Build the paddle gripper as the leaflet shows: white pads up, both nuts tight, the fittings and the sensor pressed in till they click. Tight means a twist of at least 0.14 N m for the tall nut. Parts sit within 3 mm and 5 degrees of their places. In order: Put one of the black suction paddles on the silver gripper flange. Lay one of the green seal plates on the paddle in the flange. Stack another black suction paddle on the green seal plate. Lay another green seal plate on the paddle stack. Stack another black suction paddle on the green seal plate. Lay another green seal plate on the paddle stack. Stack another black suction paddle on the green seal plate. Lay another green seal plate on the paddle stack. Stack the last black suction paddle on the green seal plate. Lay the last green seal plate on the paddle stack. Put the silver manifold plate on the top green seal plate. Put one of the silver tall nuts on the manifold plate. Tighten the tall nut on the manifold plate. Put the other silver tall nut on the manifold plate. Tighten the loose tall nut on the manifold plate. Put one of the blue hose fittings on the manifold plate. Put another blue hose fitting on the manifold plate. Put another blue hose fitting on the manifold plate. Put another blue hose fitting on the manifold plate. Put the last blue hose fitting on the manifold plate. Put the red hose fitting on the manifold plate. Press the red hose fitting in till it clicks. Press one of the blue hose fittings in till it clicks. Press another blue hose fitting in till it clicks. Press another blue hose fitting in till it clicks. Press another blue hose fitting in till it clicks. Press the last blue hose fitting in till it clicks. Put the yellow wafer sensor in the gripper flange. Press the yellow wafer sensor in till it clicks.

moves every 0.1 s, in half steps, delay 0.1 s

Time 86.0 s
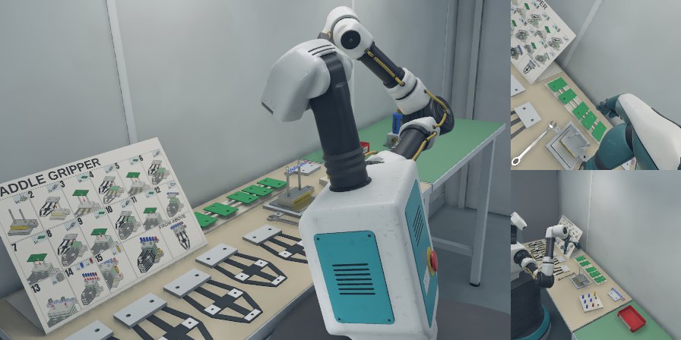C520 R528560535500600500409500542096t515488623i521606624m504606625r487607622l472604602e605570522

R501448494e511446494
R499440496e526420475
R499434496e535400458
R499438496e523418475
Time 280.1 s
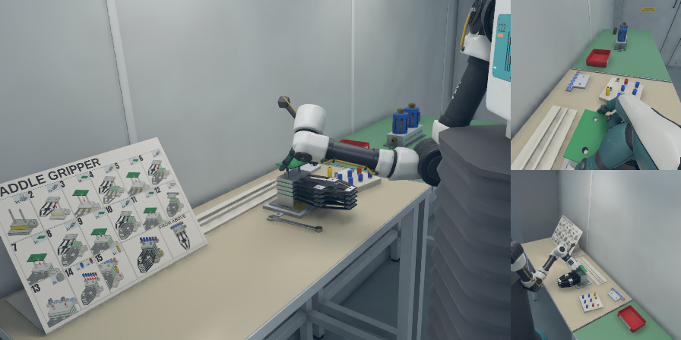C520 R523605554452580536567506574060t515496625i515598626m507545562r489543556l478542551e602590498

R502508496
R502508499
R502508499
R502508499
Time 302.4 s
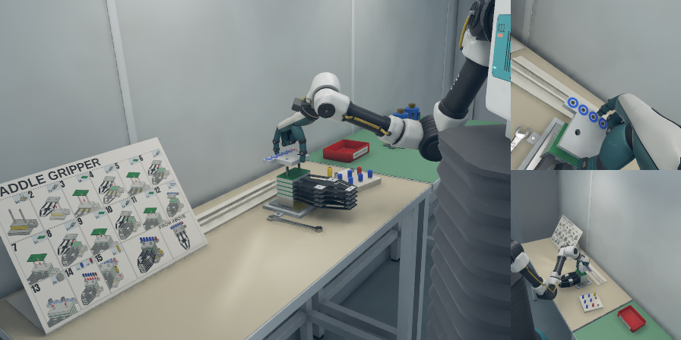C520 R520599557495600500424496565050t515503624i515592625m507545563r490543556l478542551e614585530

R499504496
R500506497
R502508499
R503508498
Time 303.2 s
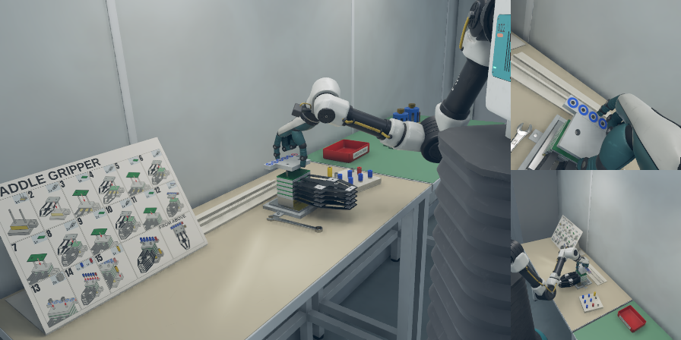C520 R520603556496600499424497565050t515503625i515592625m507545563r490543556l478542551e615586529

R502508496
R502508496502500499500
R500506497
R499508498502500496500
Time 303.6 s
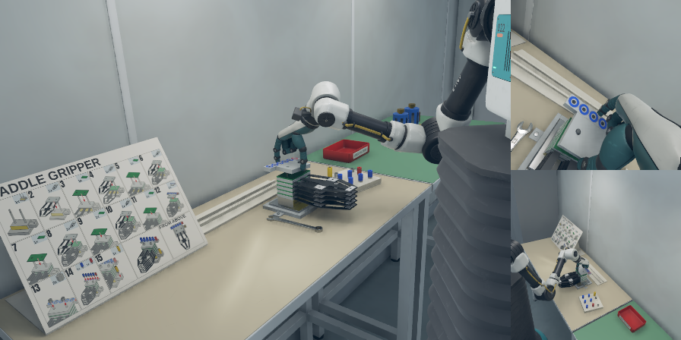C520 R520606556496600499424498565050t515503625i515592625m507545563r490543556l478542551e615586528

R498508497501500494500
R498506497500500493500
R498506497501500494500
R499506498
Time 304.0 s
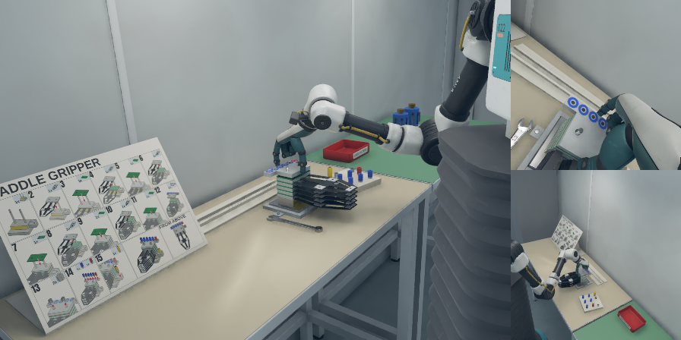C520 R520608556500600499424500565050t515503624i515592625m507545563r490543556l478542551e613587526

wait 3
Rt500519500i501480500
R502496499t500502500i500498500
Rt500498500i500502500
R500492497t500496500i500504500
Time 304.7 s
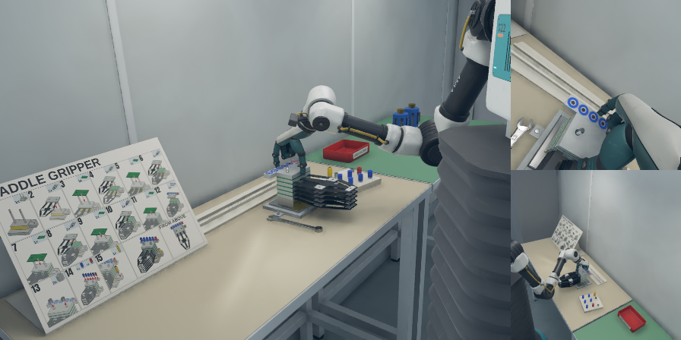C520 R520609556501600500424500565051t515502624i515592625m507545563r490543556l478542551e613587526

R500478497t500491500i500508500m500499502r500499502l500499501
R500464497t500486498i500512498m500499506r500500504l501498503
R502460499t500490498r500499503l501497504
R500466497i500504499m500500506r500499506l501499505
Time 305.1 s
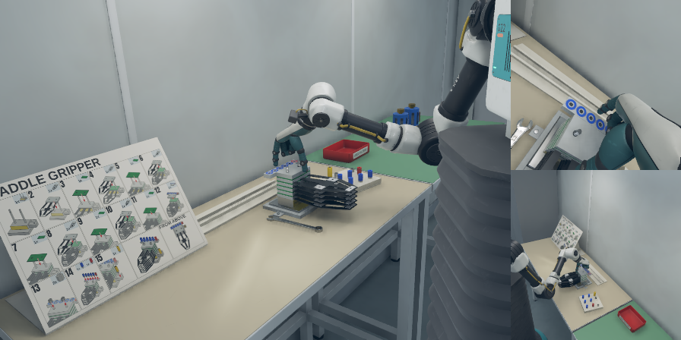C520 R520605556501600500424500565066t515492624i515602625m507544565r490542558l478541553e612586527

R500478497t500499500m500500506
R500488497r500499505l500500503
Rr500500502
Rr500500502l500500502
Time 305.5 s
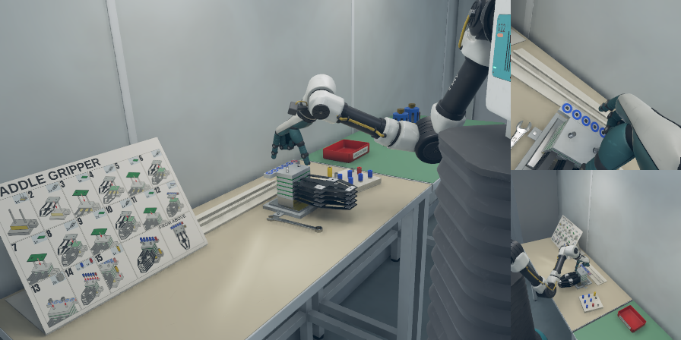C520 R520601556501600500424501565073t515487623i515606623m507544573r490541564l479539558e611585528

Rr500500501
R505494509500504500500t500512502i500488502
R512488529499512498500
R522488559499524498500t500513501i500487501
R534496590499536498500t500510500i500489500
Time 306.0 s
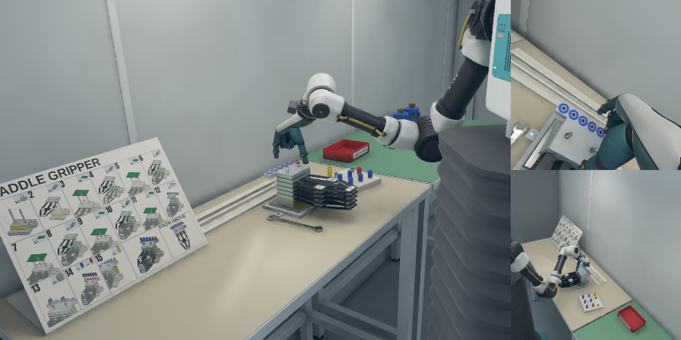C520 R521601559501600500426501567058t515497625i515596626m507544574r490540566l478539560e611584530

R544512610500544497500t500509500i500489500
R548528615502546499500t500510500i500489500
R549538609503546500500t500509500i500489500
R544540597502542503500t500508500i500489500
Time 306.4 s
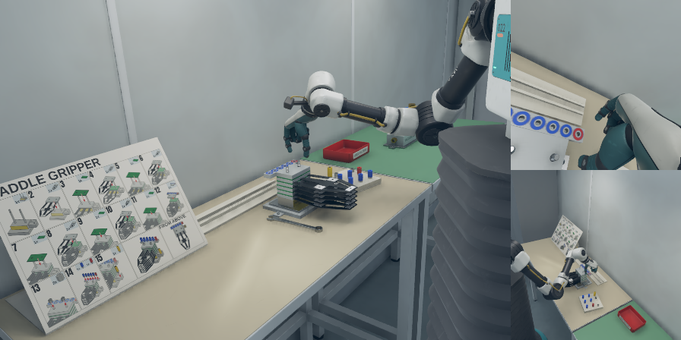C520 R528603578502600499446502584040t515508625i515582626m507544574r490540566l478539560e617577544

R535532579502534503500t500509500i500487500
R524524555502524503500t500508500i500494500
R514512532504514502500t500510500i500494500
Rt500502499i501494499
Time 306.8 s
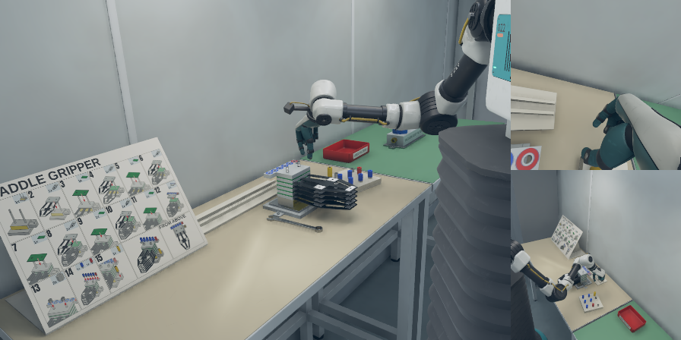C520 R535610595500600499467501595022t515519625i515569626m507544574r490540566l478539560e621573550

Rt501511497i502484496m500500499r500500498l501500498
R500496497500500500500t500504499i500496499m500500501r501500500l501500500
Rt501514497i502490497m500500499r500500499l500500499
Rt499499501i499508502m499500501r500500501l500500501
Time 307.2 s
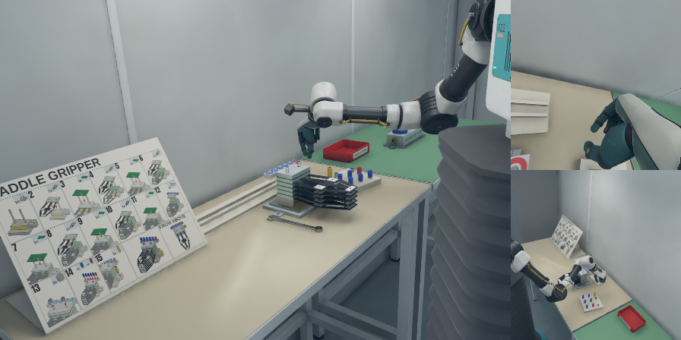C520 R536611597500600500470500595007t516529623i516557623m507544573r490540565l479539559e621573550

Rt500503500i500499500m499500500 B499501499
Rt499495502i498509502m500500501 B492505489
B482512474
B474518463
